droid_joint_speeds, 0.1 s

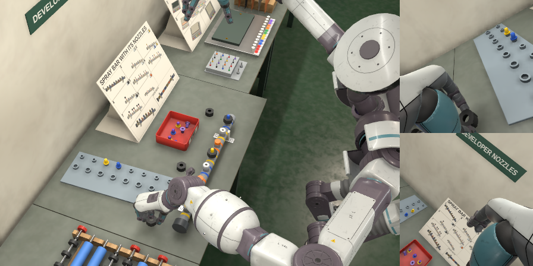R joints 147 47 -62 105 83 -108 54, 682 -194 501, 0 0 -100, 100 0 0, 119, tips 21 -14 152, 30 130 154, 6 130 155. L joints 140 63 -113 108 62 -52 55, 801 326 50, 1 0 -100, -100 3 -1, 14, tips 21 -33 153, 23 -81 155, 9 -55 79. Torso joints 268. Base. Camera 605 1161 1398, 4 -68 -73, -99 -10 4

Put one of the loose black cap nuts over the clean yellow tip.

[0.01, -0.01, 0.00, -0.01, 0.00, 0.00, 0.00, 0.00, 0.000, 0.000, 0.000, 0.000, 0.000, 0.000, 0.000, 0.000, 0.000, 0.26, -0.09, 0.14, 0.13, -0.03, -0.80, 0.85, 1.00, 0.000, 0.000, 0.000, 0.000, 0.000, 0.000, 0.000, 0.000, 0.000, -0.004, 0.000, 0.000, 0.00]
